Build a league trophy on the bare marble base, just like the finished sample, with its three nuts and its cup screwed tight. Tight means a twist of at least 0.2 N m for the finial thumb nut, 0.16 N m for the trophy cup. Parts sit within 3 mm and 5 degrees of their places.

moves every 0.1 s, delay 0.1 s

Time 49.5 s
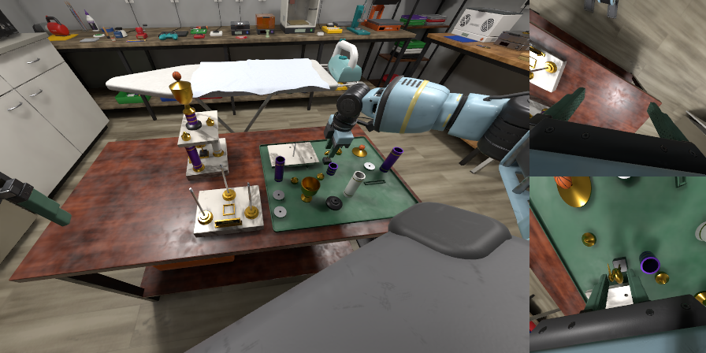C550 R561611377499599514505514401033e611541314 L403566278500600500410500456110e370530211 E474549

R500503500
hold
hold
R500500500500500500478
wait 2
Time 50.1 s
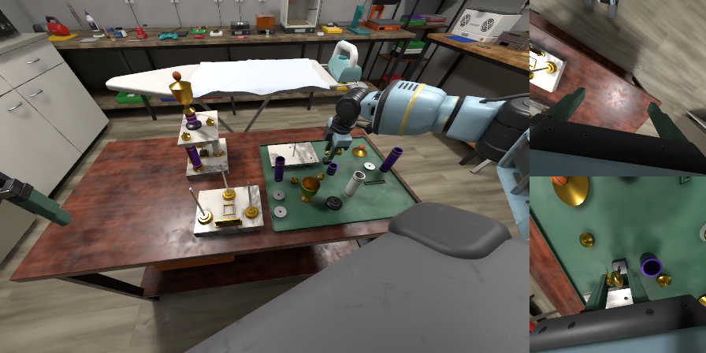C550 R561612378499599514505514401024e611541314 L403566278500600500410500456110e370530211 E474549

hold
hold
hold
R500493500500500500496
R500480500e501492500
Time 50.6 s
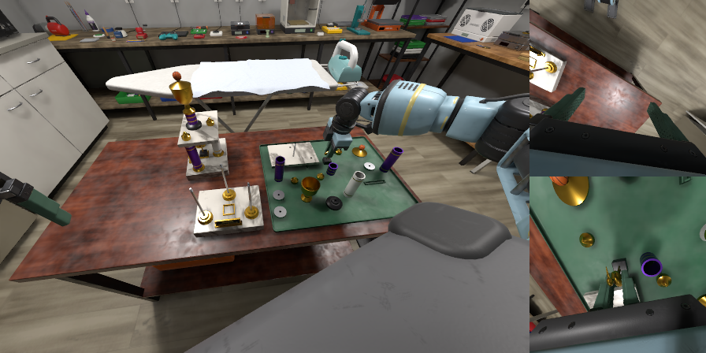C550 R561612377499599514505514401014e611541314 L403566278500600500410500456110e370530211 E474549

R500466500e502485499
R499455499e502485499
R496450497
R490451494
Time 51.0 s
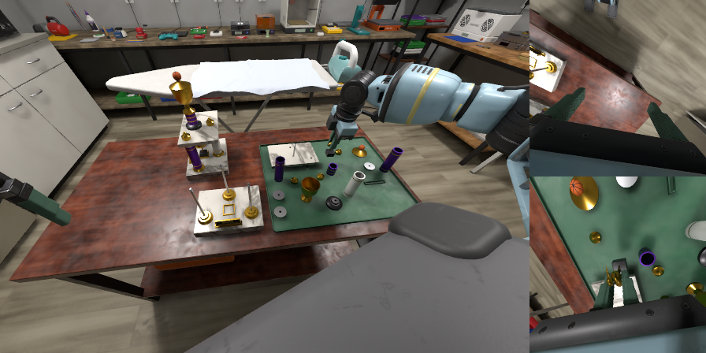C550 R560596377499599515505515401014e613534312 L403565277500600500410500456110e370530211 E474549

R480459488
R467474480
R459487474500499500500e487492508
R457497472e485493509
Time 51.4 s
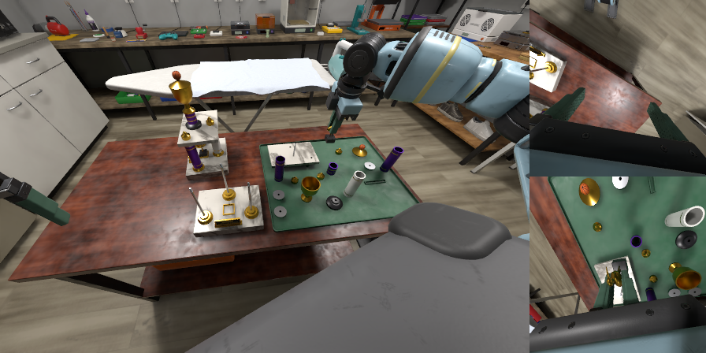C550 R550580370499599515505515401014e609530315 L403565277500600500410500456110e370530211 E474549

R456501472499499500500e481495511
R456503471499498500500e478496512
R456503471
R456502472
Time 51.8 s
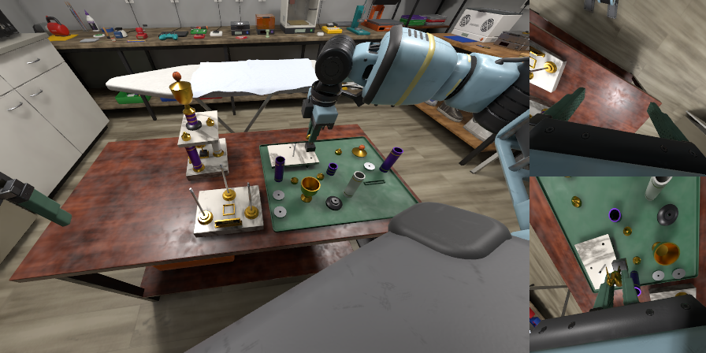C550 R531581358499599514508514401014e600528320 L403566277500600500410500456110e370530211 E474549

R456502472500499500500
R455503471e467496512
R456503471500498501500e464496511
R456502471e463495509
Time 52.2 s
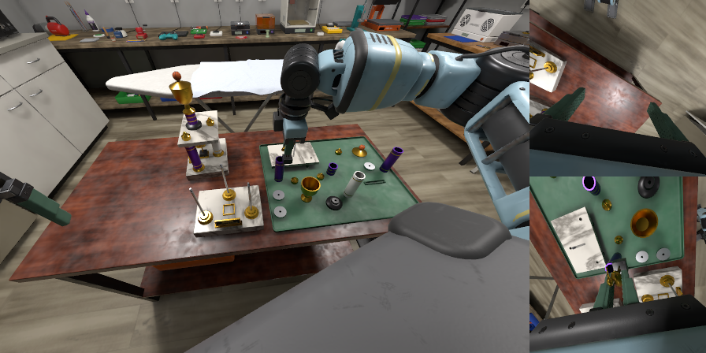C550 R511582345499599515509515401014e585527325 L403566278500600500410500456110e370530211 E474549

R456502472
R456502472500499500500
R456502471
R456502471500498500500e455497501
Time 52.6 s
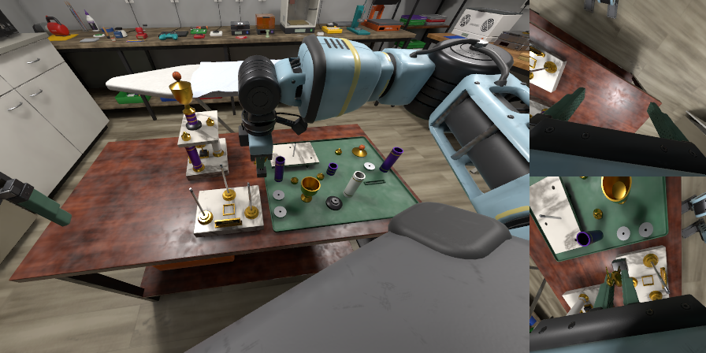C550 R492583332499599514510515402014e567526328 L403566278500600500410500456110e370530211 E474549

R458507472e456498499
R461515475e458504497
R470523481500499501500
R484528489
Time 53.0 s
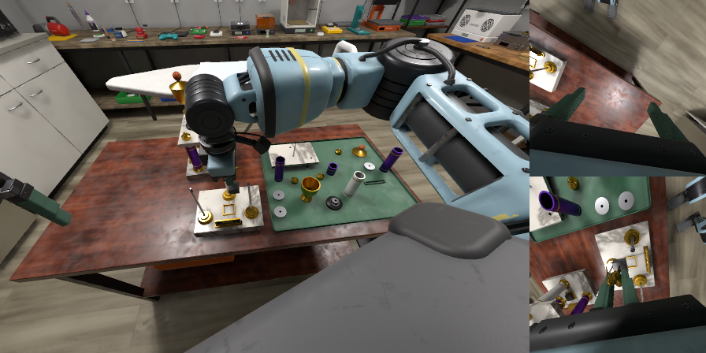C550 R474588321499599514512514402014e549528327 L403566278500600500410500456110e370530211 E474549

R495522496
R500511500
R500502500
hold
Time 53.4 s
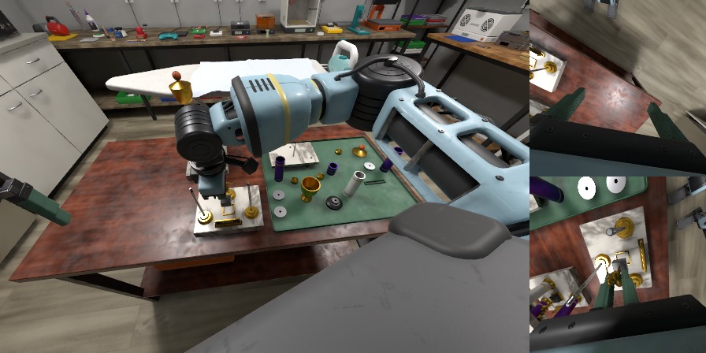C550 R472595319498599514512515402014e547531327 L403565277500600500410500456110e370530211 E474549

hold
R501508500
R501516499
R501518499499501499500
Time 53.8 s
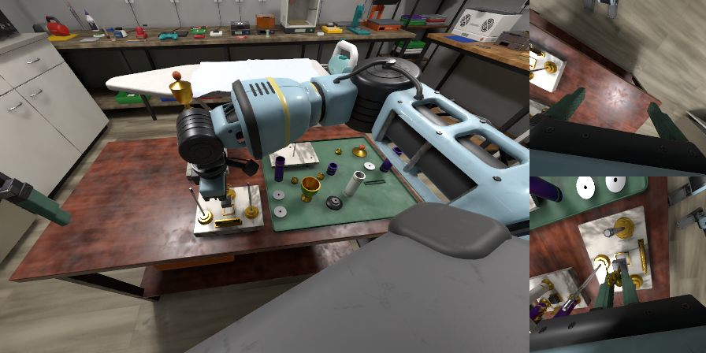C550 R472599319498599514512514402014e547533327 L403566277500600500410500456110e370530211 E474549

R500516499
R500514499500500500500
R500511500
R500506500
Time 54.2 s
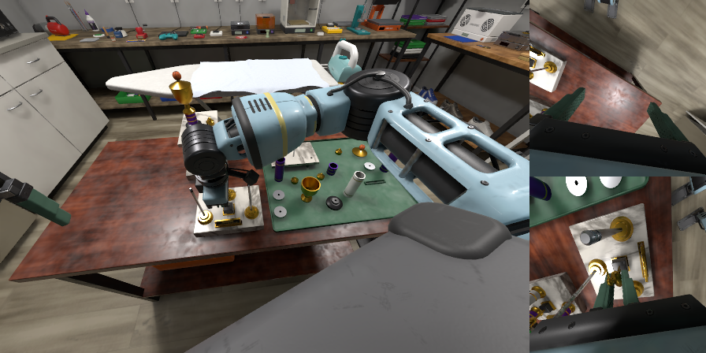C550 R472605319499599514512514402014e547537327 L403566277500600500410500456110e370530211 E474549

hold
hold
R500500500500500500519
hold
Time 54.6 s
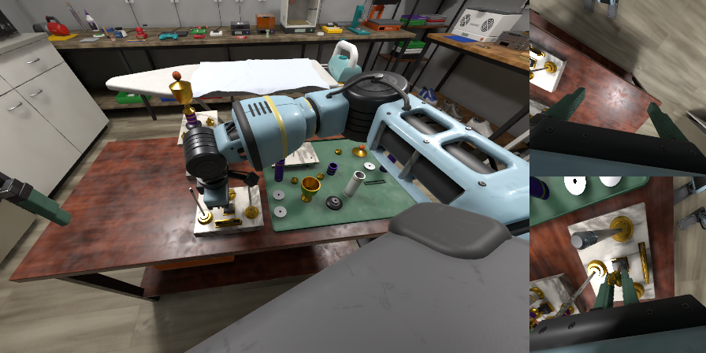C550 R472606319499599514512514402021e547537327 L403566277500600500410500456110e370530211 E474549

hold
hold
R500493500
R500482500e502487500
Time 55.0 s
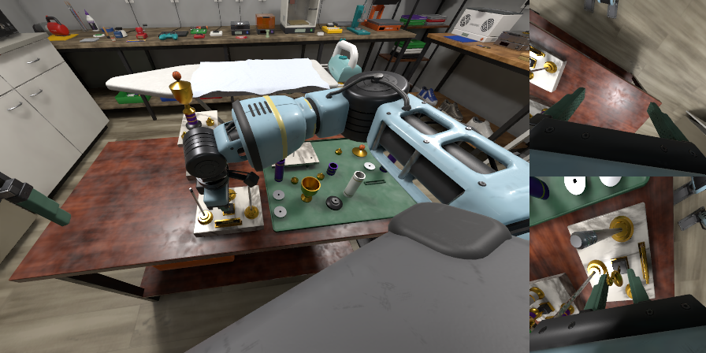C550 R472604319499599514512514402033e547537327 L403566277500600500410500456110e370530211 E474549

R500469500e501479499
R500457500
R503452502
R507453506499500500500
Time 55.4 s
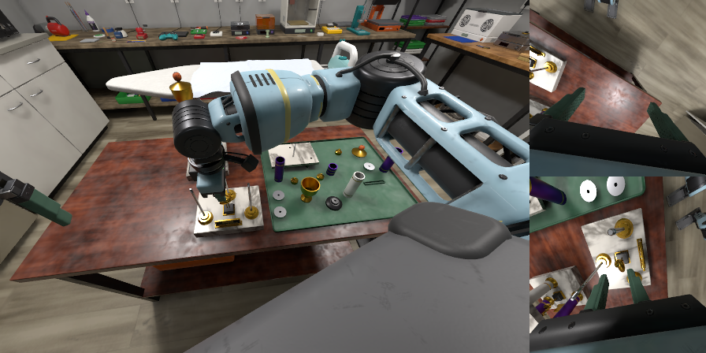C550 R473588319499599514512514402033e548528326 L403566278500600500410500456110e370530211 E474549

R515461514498501500515
R526476524497501500500
R534490531496501499500e534496502
R536501533496501499500
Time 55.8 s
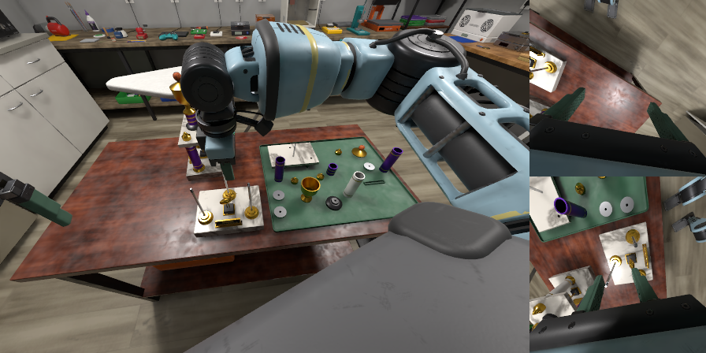C550 R483576328499599510511510401048e560523327 L403566278500600500410500456110e370530211 E474549

R536507533496501500500
R536509533497501500500
R537509533497501499500
R537508533497501499500e527506498
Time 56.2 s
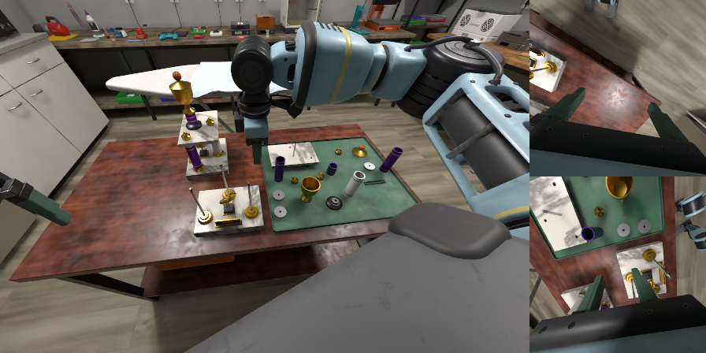C550 R499579343499600505510505401048e574527327 L403566278500600500410500456110e370530211 E474549

R534513531497502500500e523508497
R530522528497501500500e520512497
R522528520e511513499
R511528510499501499500e504512500
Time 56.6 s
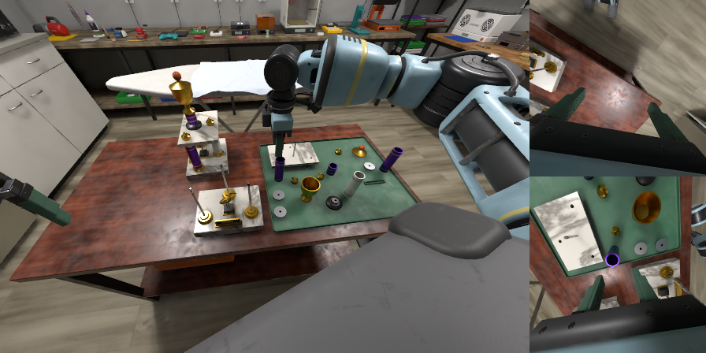C550 R511588355500600500508500400048e583532326 L403566278500600500410500456110e370530211 E474549

R503522503e501508500
R500511500500500500500
hold
hold
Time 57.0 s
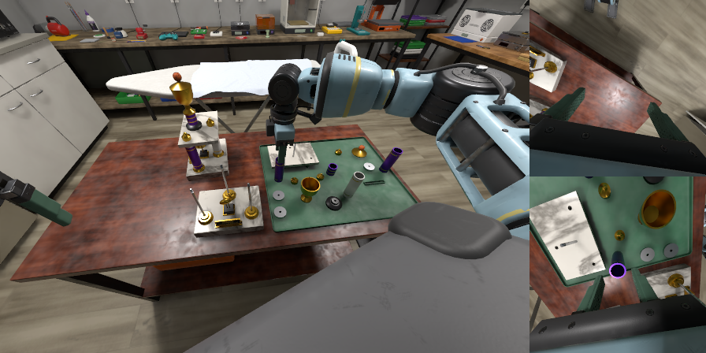C550 R512594355500600500508500400048e583534326 L403566278500600500410500456110e370530211 E474549

hold
R501512500
R502525500501500500500
R502530499
R501526500
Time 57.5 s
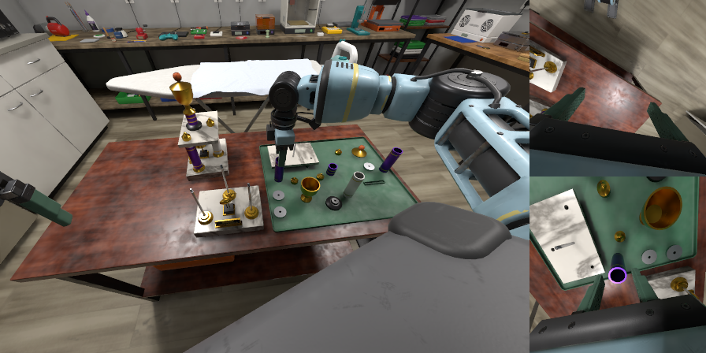C550 R513601355500600500508500400048e583538326 L403566278500600500410500456110e370530211 E474549

R500515500
R500505500
hold
hold
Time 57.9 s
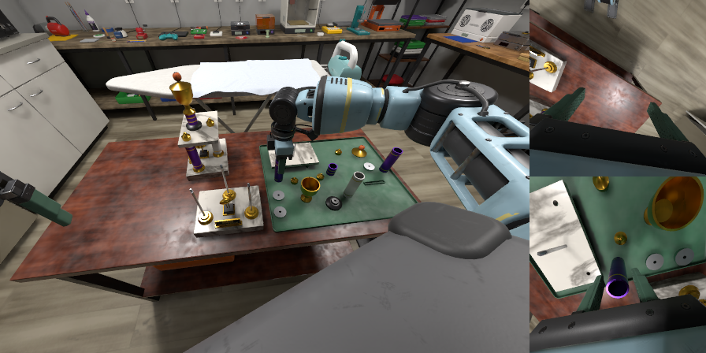C550 R513607355500600501508501400048e583540326 L403566278500600500410500456110e370530211 E474549

R500500500500500500478
hold
hold
hold
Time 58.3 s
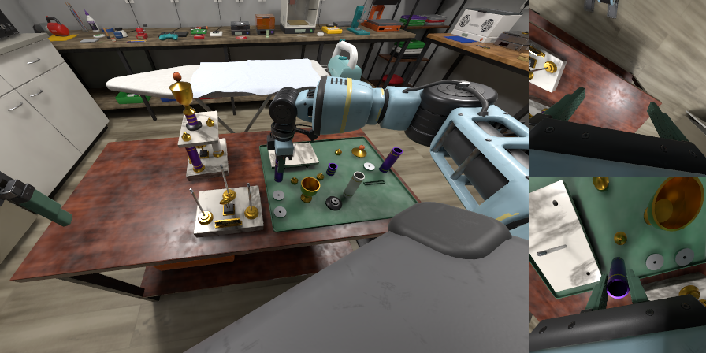C550 R513607355500600501508501400031e583540326 L403566278500600500410500456110e370530211 E474549

R500498500
R500487500500500500494
R499473500
R498460498e500481500
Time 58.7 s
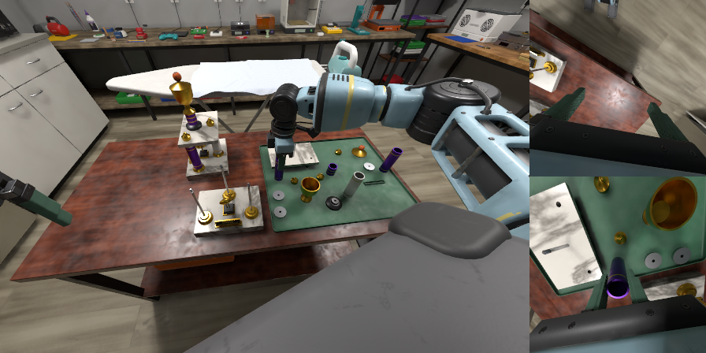C550 R513601355500600501508501400031e583538326 L403566278500600500410500456110e370530211 E474549

R495452496e497476500
R488452491e493477500
R479457484
R472465478
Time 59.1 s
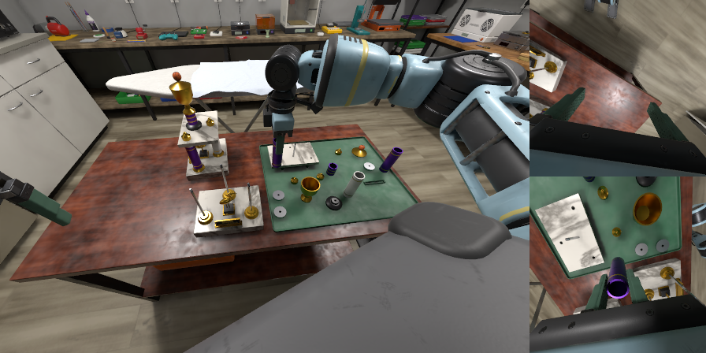C550 R508581351500600501508501400031e580528326 L403566278500600500410500456110e370530211 E474549

R466471474
R463476472499500500500
R462478471e467484500
R462478471
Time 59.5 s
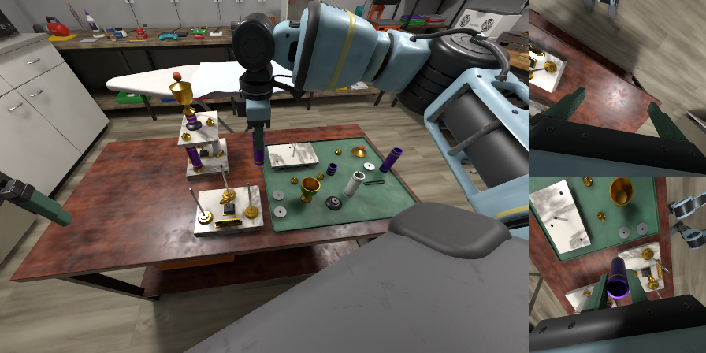C550 R492569339500600500508500400031e567522327 L403566278500600500410500456110e370530211 E474549

R462478471
R462478471
R463479471e464484492
R463478471
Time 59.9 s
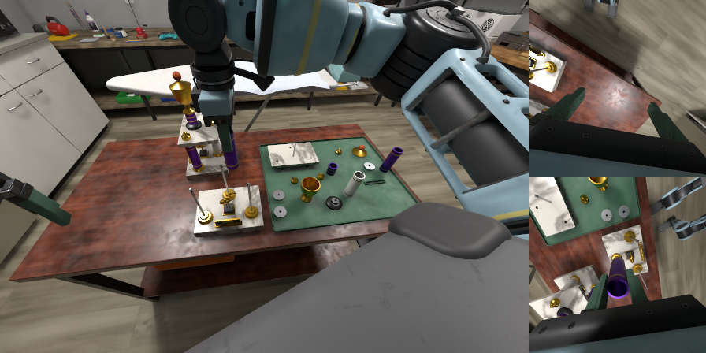C550 R476559326500600500508500400031e551515324 L403566278500600500410500456110e370530211 E474549

R462479471
R462486471
R465496472e466495487
R477511482e479502493
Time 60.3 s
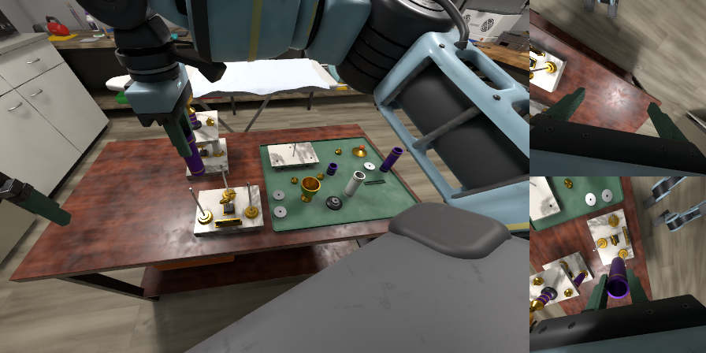C550 R460553314501600500508500400031e535511319 L403566278500600500410500456110e370530211 E474549

R490522492e493509500
R497517498e499508502
R500506500
R500500500
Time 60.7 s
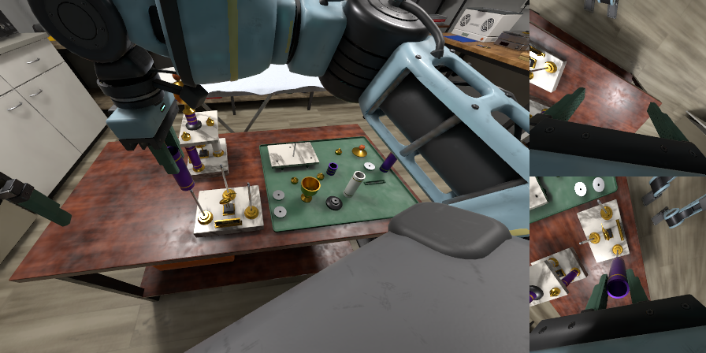C550 R457560311500600500508500400031e532514318 L403566278500600500410500456110e370530211 E474549

hold
R500502501
R500511502
R500523502
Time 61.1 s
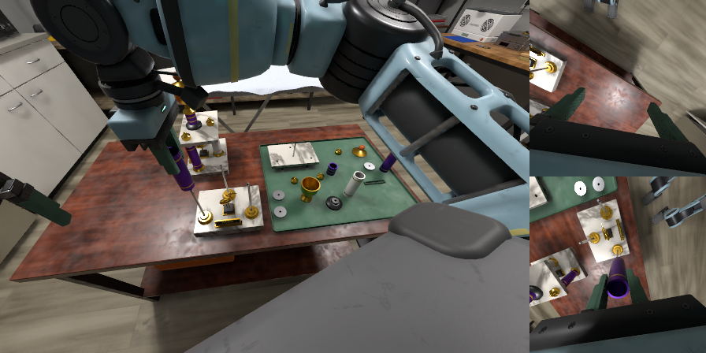C550 R457562312500600500508500400031e533515319 L403566278500600500410500456110e370530211 E474549

R500536502
R500545501e499520505
R500548500e500522505
R500547500e500522504
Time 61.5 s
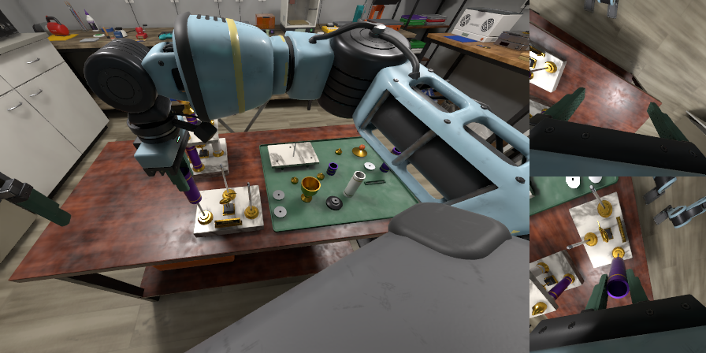C550 R457580312500600500508500400031e533524321 L403566277500600500410500456110e370530211 E474549

R500541500
R500534500
R500523500
R500515499
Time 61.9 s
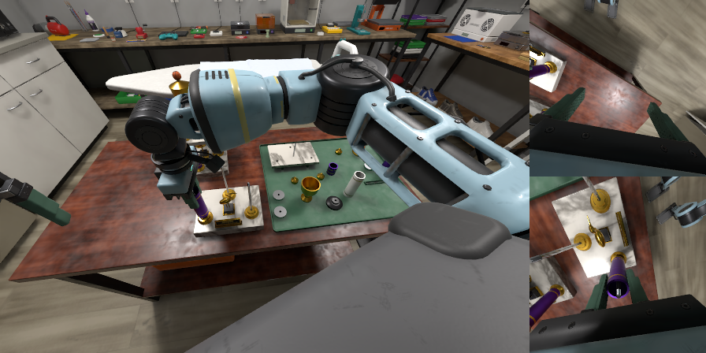C550 R457595312500600500508500400031e532531322 L403566277500600500410500456110e370530211 E474549

R500508499
R500502500
hold
hold
R500500500500500500517
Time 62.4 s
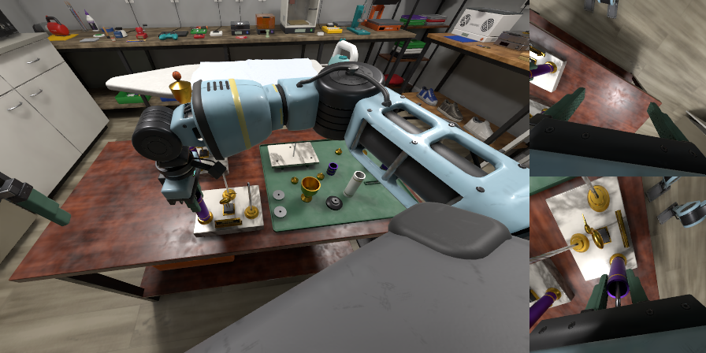C550 R457597312500600500508500400031e532533322 L403566277500600500410500456110e370530211 E474549

hold
hold
hold
R500493500
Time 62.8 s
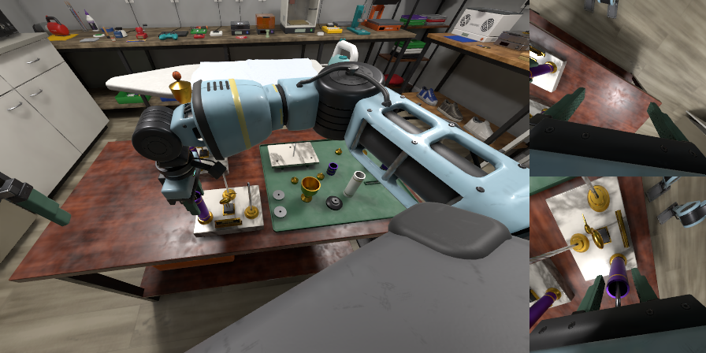C550 R457597312500600500508500400048e532533322 L403566277500600500410500456110e370530211 E474549

R500480500
R502465501
R505454502e506474499 Le500500501
R516456505e517475502
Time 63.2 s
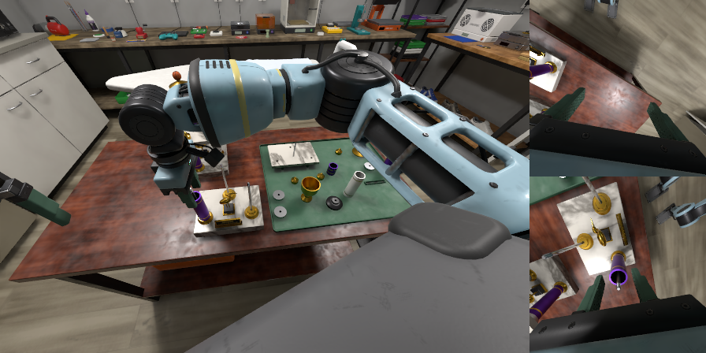C550 R458583313500600500508500400048e534526322 L403566278500600500410500456110e370530211 E474549

R531466510e531483507
R543482515e542492510
R548495518e548496509
R550503518
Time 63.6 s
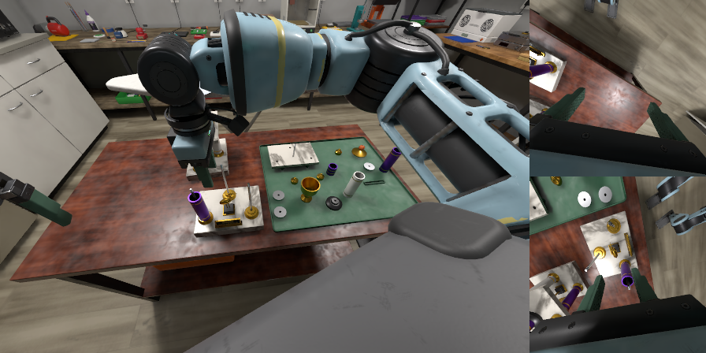C549 R474573318500600500508500400048e551520326 L403566277500600500410500456110e370530211 E474549

R550505517
R551505518
R551506518e551506498
R551505517e550504494
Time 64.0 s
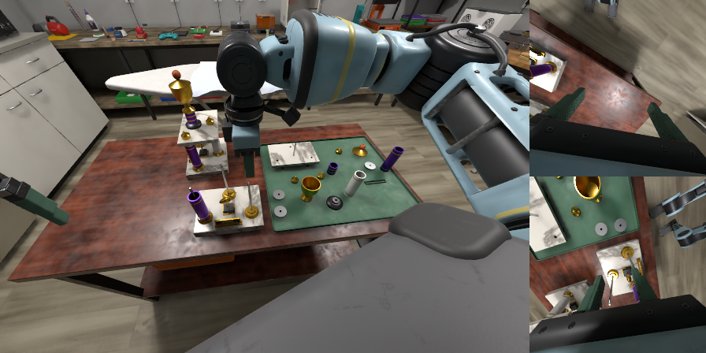C550 R497576326500600500508500400048e574523326 L403565277500600500410500456110e370530211 E474549

R550506517e548505491
R551506518
R551504518
R551506517
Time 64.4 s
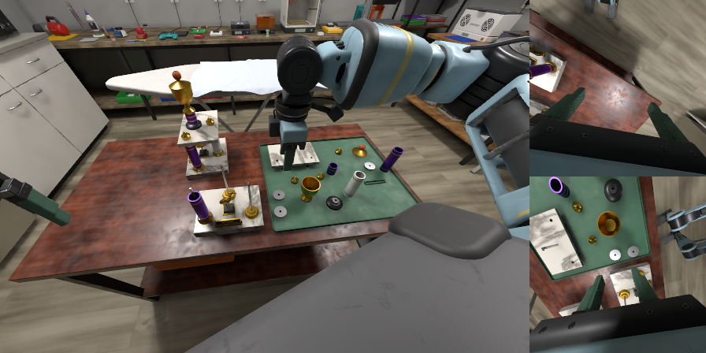C550 R519578334500600500508500400048e595527321 L403565277500600500410500456110e370530211 E474549

R551506518
R550505518e538506479
R551505517e534504478
R551505517
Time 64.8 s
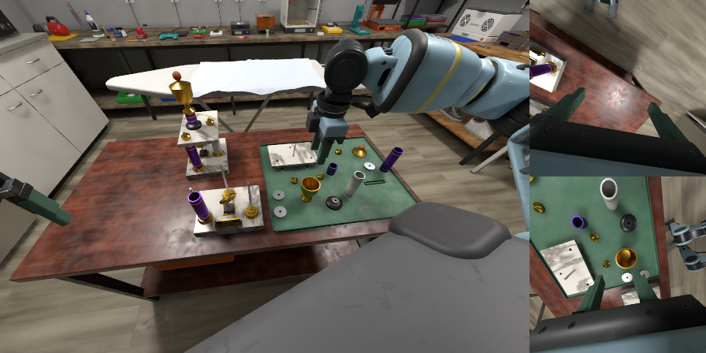C550 R541581342500600500508500400048e612531312 L403566278500600500410500456110e370530211 E474549

R551506518
R551505518
R551505517
R551505517500500499500
